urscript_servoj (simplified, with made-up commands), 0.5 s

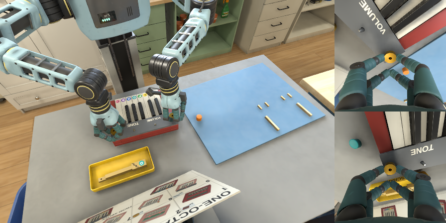R joints 100 41 -113 96 -91 71 170, 519 -194 68, 10 -4 -99, 43 90 0, 19, tips 18 -17 130, 19 18 131, -19 6 127, -19 -6 127. L joints 85 11 -94 69 -102 86 -167, 555 42 70, 12 12 -99, -69 73 0, 19, tips 19 17 131, 19 -17 131, -19 -7 127, -19 5 127. Torso joints 699. Base. Camera 922 -153 630, -57 24 -79, 45 89 -5
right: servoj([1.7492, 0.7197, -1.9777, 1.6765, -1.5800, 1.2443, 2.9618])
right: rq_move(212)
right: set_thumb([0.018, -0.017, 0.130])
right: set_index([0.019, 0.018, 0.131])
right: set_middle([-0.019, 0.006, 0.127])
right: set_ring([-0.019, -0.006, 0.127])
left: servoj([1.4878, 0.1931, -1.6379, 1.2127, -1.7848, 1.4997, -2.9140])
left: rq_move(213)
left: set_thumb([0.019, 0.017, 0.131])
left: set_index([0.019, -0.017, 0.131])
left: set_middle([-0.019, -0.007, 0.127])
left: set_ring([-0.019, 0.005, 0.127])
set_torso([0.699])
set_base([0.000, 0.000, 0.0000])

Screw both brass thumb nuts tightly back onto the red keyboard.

right: servoj([1.7304, 0.7390, -1.9470, 1.6766, -1.5241, 1.1916, 2.0060])
right: rq_move(191)
right: set_thumb([0.018, -0.022, 0.131])
right: set_index([0.019, 0.022, 0.131])
right: set_middle([-0.019, 0.013, 0.128])
right: set_ring([-0.019, -0.013, 0.128])
left: servoj([1.4627, 0.1309, -1.5901, 1.0850, -1.7289, 1.6362, -2.0719])
left: rq_move(189)
left: set_thumb([0.019, 0.022, 0.131])
left: set_index([0.019, -0.022, 0.131])
left: set_middle([-0.019, -0.012, 0.127])
left: set_ring([-0.019, 0.010, 0.127])
set_base([0.000, 0.000, 0.0001])
